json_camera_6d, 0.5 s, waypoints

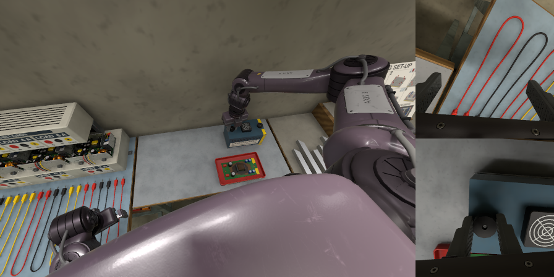R 123 -52 778, -1 49 87, 95 -26 16, 29. L -355 307 536, -18 49 85, -83 39 -40, 110. Base. Camera 750, 0 -53 -85
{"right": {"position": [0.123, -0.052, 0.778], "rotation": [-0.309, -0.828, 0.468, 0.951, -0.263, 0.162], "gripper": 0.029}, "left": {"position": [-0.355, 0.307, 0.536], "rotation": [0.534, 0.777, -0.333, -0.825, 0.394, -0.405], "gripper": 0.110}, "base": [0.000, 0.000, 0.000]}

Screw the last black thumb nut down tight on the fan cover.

{"right": {"position": [0.124, -0.052, 0.778], "rotation": [0.687, -0.637, 0.350, 0.726, 0.581, -0.367], "gripper": 0.018}, "left": {"position": [-0.355, 0.308, 0.536], "rotation": [0.534, 0.776, -0.334, -0.825, 0.394, -0.404], "gripper": 0.110}, "base": [0.000, 0.000, 0.000]}
